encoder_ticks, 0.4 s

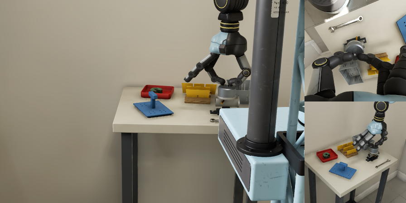R joints 13 29 29 115 -22 41 -32, 633 109 960, 1 0 -100, 47 88 0, 10, tips 0 -18 158, 30 124 157, 0 16 160, -30 124 157. Torso joints 503. Camera -935 483 1426, 95 -8 -31, -8 -100 1
2193,2382,2381,3358,1796,2509,1686,10,0,-18,158,30,124,157,0,16,160,-30,124,157,503

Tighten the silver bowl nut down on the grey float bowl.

2300,2420,2518,3361,1687,2537,1246,10,0,-19,158,30,124,157,0,16,160,-30,124,157,504
